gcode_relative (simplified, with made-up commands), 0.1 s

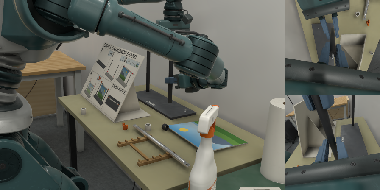R 506 23 149, -16 96 -25, 99 16 0, 20. L 506 27 238, 0 1 -100, -96 27 0, 15. Base. Camera -161 -911 465, 48 82 -31, 86 -50 2

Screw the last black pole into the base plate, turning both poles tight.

T1 G91 G1 X0.0 Y0.0 Z0.0 A0.0 B0.0 C0.0 S35.8
T2 G91 G1 X0.0 Y0.0 Z0.0 A0.0 B0.0 C0.0 S0.1
